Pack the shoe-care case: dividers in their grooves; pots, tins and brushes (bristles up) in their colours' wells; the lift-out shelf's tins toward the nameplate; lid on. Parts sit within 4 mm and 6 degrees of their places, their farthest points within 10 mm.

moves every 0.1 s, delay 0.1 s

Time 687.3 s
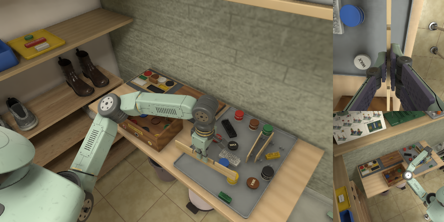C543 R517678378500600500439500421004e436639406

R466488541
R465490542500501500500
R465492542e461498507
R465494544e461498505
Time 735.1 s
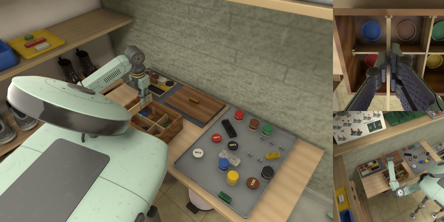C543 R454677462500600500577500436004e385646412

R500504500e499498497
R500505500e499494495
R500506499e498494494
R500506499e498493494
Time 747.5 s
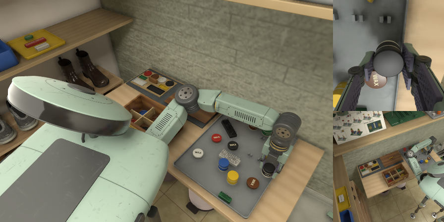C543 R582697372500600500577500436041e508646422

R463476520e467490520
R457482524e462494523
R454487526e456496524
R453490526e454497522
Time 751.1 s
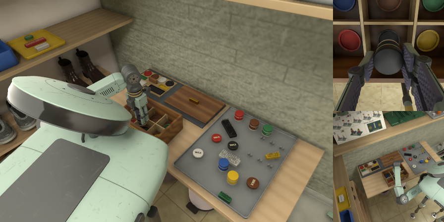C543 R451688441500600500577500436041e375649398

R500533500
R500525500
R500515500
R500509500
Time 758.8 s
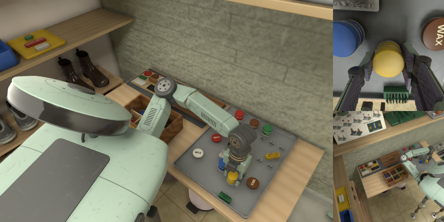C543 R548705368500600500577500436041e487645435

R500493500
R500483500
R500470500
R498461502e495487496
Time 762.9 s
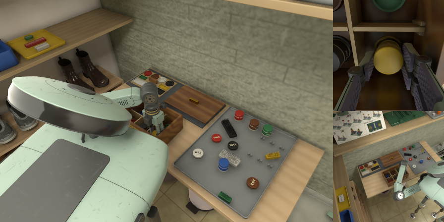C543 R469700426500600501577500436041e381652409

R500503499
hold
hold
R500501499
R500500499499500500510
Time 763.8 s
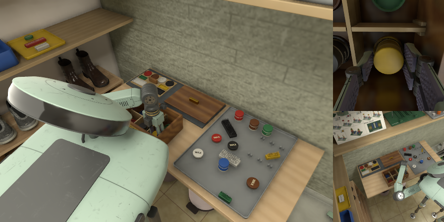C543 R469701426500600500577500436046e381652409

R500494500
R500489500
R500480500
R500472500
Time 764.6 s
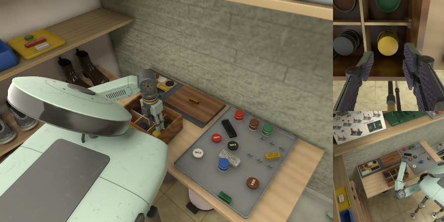C543 R470682426500600500577500436046e383645408

R544487488e537474523
R550501483e543487534
R552507478e549498541
R549508474e551502538
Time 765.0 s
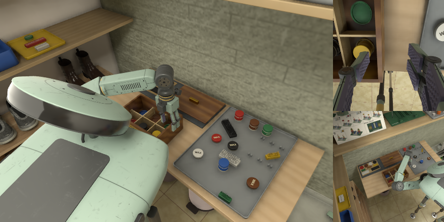C543 R489678420500600500577500436060e398635418

R549508470e556504536
R547507469e559506532
R546507469e561506526
R546508468e564508521
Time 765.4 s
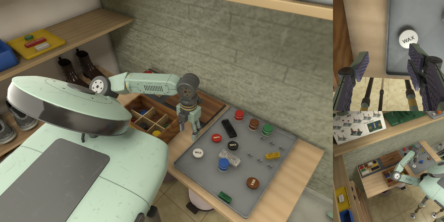C543 R509681408499600500577501436060e422636433

R546507466e565504514
R545507466e565506509
R544507466e562503502
R543510468e560507498
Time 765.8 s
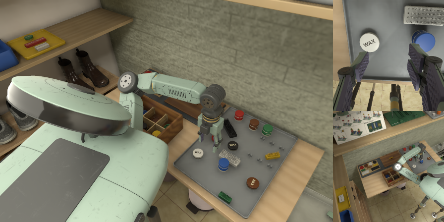C543 R529684393499600500577501436060e450637440

R534518475e548515500
R522525484e531517502
R510522493
R503515498
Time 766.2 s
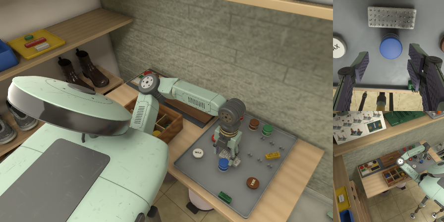C543 R541692384499600500577501436060e471642439

R500507501
hold
R500500500
hold
R500501500
R500505500
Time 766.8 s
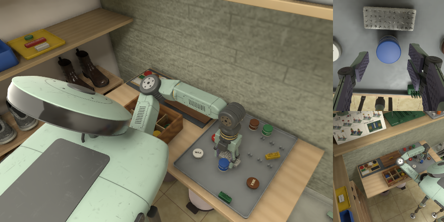C543 R542695383500600500577500436060e472643440

R500511500
R500517499
R500520500
R500517500
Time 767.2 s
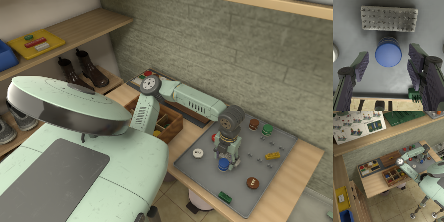C543 R542699383500600500577500436060e472645440

R500512500
R500507500
hold
hold
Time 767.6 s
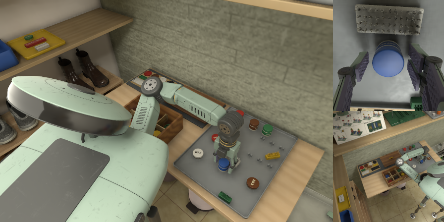C543 R542705383500600500577500436060e472647441

R499500500500500500472
hold
R500500500
hold
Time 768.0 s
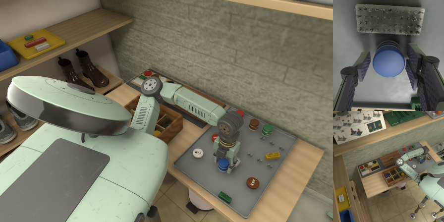C543 R541705383500600500577500436051e472647441

hold
hold
hold
hold
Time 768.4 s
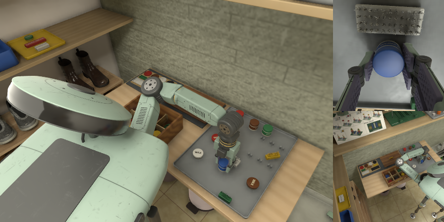C543 R542705383500600500577500436041e472647441

hold
hold
R500494500
R500486500
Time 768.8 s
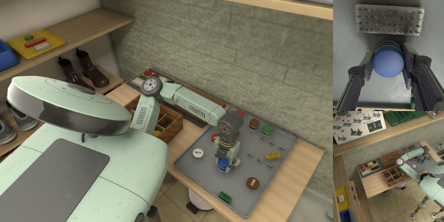C543 R541704383500600500577500436041e472647441

R500477500
R498470502e497491497
R489466511
R477467522
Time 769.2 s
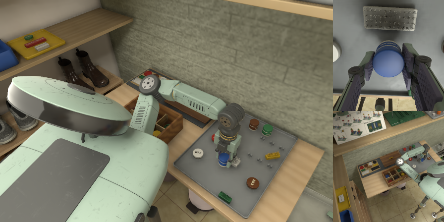C543 R541694384500600500577500436041e471644440

R468473531
R464481534
R462486536e452511506
R461489537e448506500
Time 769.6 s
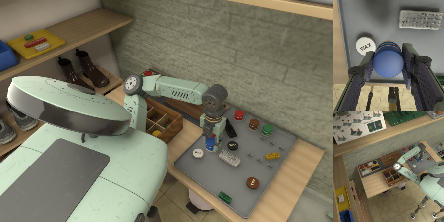C543 R527683397501600500577499436041e454643442

R460490537e444500494
R461490537e443495488
R462490537e447495485
R461490537e449495481
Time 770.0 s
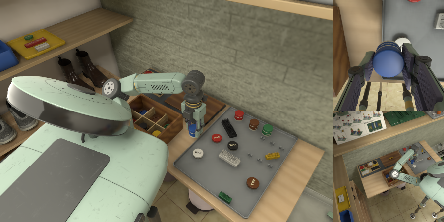C543 R510679413501600500577499436041e431645440

R460491538e452497479
R461493538e456496476
R461494537e461497476
R461495537500500501500e465496475
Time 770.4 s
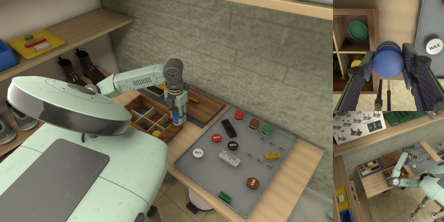C543 R493675429501600500577499436041e410644431

R461496537e470497477
R461496538e474501480
R461496537e478496479
R461496538e482496481
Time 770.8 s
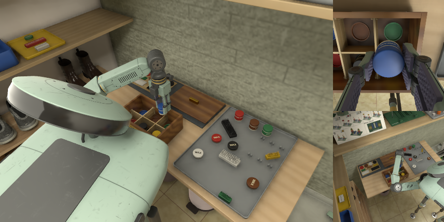C543 R476673445500600499577499436041e396643421

R461495538e486500486
R461496538e489495485
R461497538e492495488
R463499536e494501494
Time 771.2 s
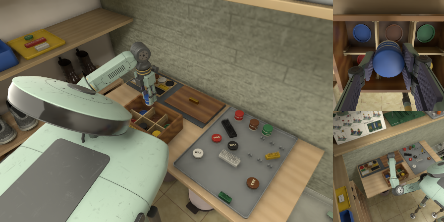C543 R459672461500600499577499436041e389642414

R471510528
R482520519
R492520510
R498514503
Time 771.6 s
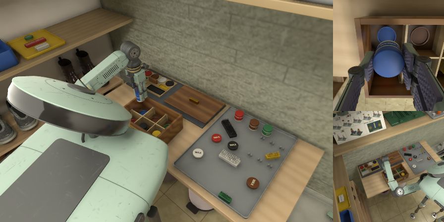C543 R448677472500600500577500436041e387645413

R500506500
hold
hold
R501508500
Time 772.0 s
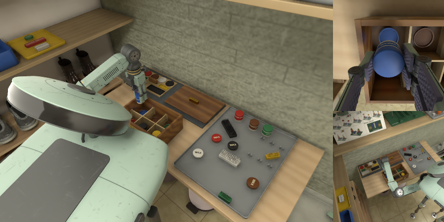C543 R447679472500600500577500436041e386647413

R501517501e497500496
R500528501e495498493
R500534500e493506495
R499537499e492514498
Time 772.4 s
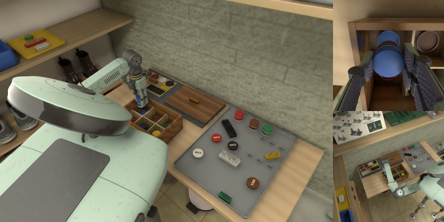C543 R448688472500600500577500436041e385647412

R500534500
R500525500
R500516500
R500509500
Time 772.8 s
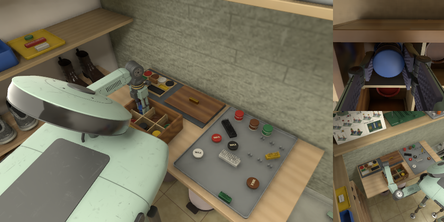C543 R448701472500600500577500436041e382652411

R500507500
R500504500
hold
hold
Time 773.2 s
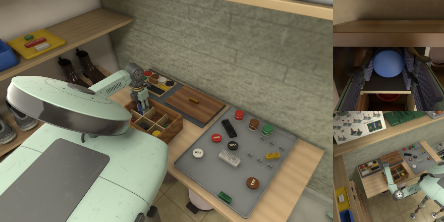C543 R448703472500600500577500436041e382654411

R500502500500500500510
R500502500500500500505
hold
hold
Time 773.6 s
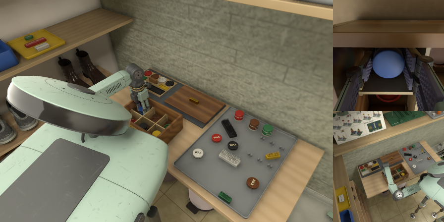C543 R448704472500600500577500436046e382654411

R500496500
R500490500
R500481500
R500471500
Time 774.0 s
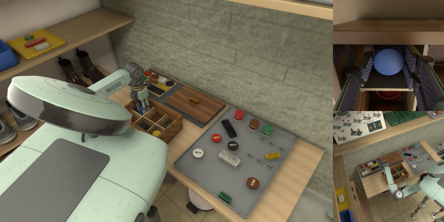C543 R448701472500600500577500436046e382653411

R500462500
R500456500
R510459498500502500500
R527468493500506500500
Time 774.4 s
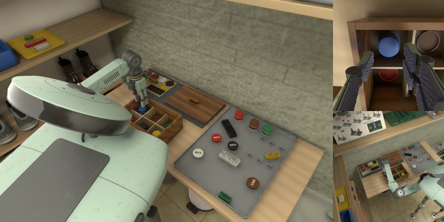C543 R448684472500600500577500436046e384646411

R543479490499509500514
R551490488499511500500
R554499487500512500500
R554503486500512500500
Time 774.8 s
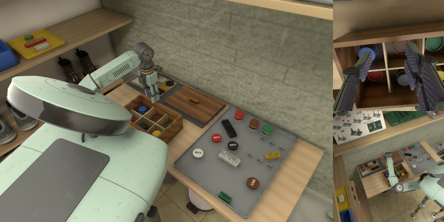C543 R466677468500600500568500426055e393640417

R555504486500511500500
R555504487500511500500
R554504487500512499500
R553504487500512499500
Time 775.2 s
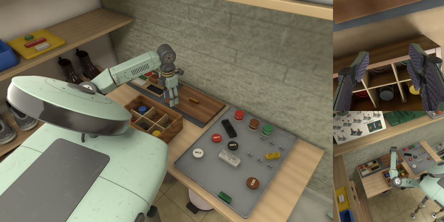C543 R489678462499600500554500416060e407638427

R554504487500512499500
R553504487500511500500
R552504487500511499500
R554504487500512499500
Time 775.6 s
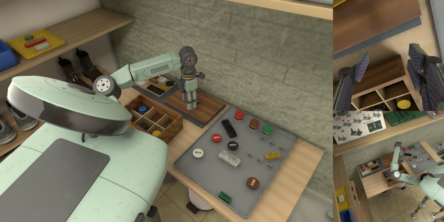C543 R512680457499600500539500408060e424637435

R554504488500512499500
R553504488501511499500
R553504487501511499500
R553504487500511500500
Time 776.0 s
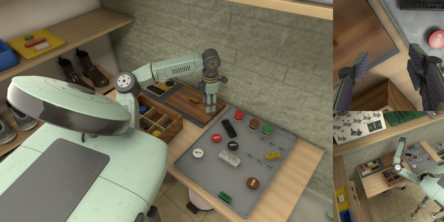C543 R536682451500600500522500402060e445637439

R554504487500512500500
R554504487500512499500
R553504487501511499500
R552504488501511499500
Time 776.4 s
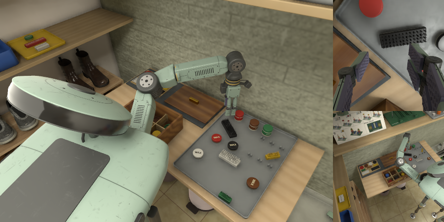C543 R559684446499600499505499400060e468640439

R553504487500512499500
R553505488500511499500
R547511489501510499500
R532521493501507499500
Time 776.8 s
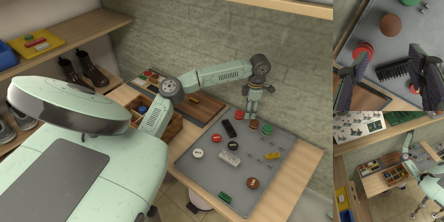C543 R581686440499600499489499401060e491643432

R518524497500504499500
R507519500
R502510501
R499503501
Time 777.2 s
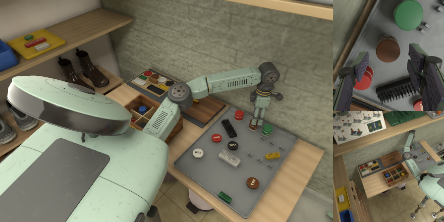C543 R588694438500600499483499401060e500648429

hold
hold
hold
R500505500
R500512500
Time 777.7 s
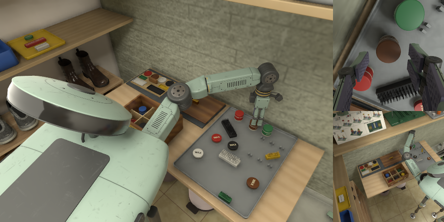C543 R588695438500600500483500401060e499649429

R500518500
R500520500
R500518500
R500513500
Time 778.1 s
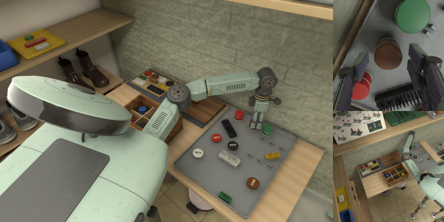C543 R588701438500600500483500401060e499651431

R500507500
hold
hold
R500500500500500500472
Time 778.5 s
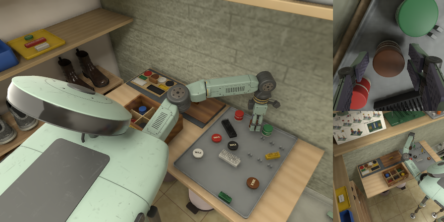C543 R588705439500600500483500401060e498653432

hold
hold
hold
hold
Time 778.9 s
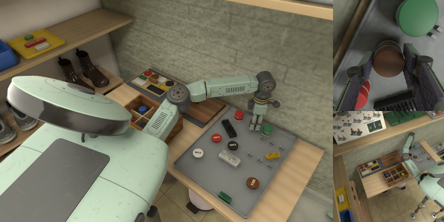C543 R588705439500600500483500401042e498653432

hold
hold
hold
hold
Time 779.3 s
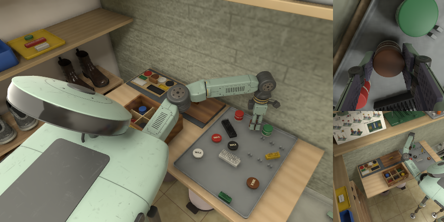C543 R588705439500600500483500401041e498653432

hold
R500492500
R500483500
R500469500
R497461500
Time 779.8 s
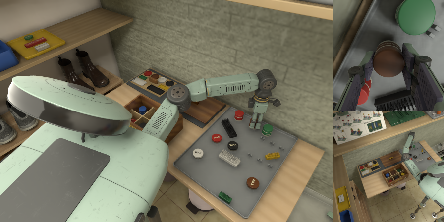C543 R588701439500600500483500401041e498652431

R482461502501496500500
R465466506501491500500
R453476508500488500500
R447485509499487501500
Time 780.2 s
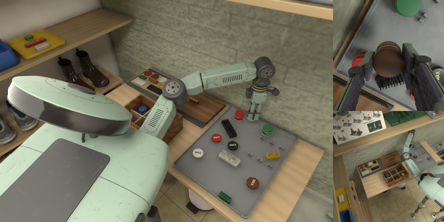C543 R581686440501600501490501401041e492643432

R444491509499486501500
R443493509499486501500
R443493509499486501500
R444494509499486501500
